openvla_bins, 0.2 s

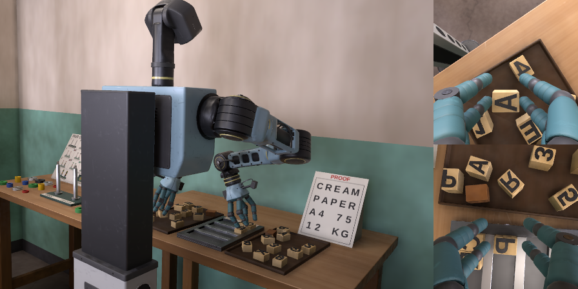R 102 267 1349, 32 95 -8, -54 11 -84, 47, tips 19 -32 131, 19 31 131, -19 31 131, -19 -30 131. L -216 239 1445, -41 91 -2, -30 -12 94, 35, tips 19 26 131, 19 -26 131, -19 -27 131, -19 27 132. Base. Camera 484, 4 -99 -12

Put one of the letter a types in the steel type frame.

138 125 129 130 81 122 108 128 128 128 128 128 128 128 128 128 128 128 128 136 125 128 126 161 132 82 128 128 128 128 128 128 128 129 128 128 128 128 128 128 128
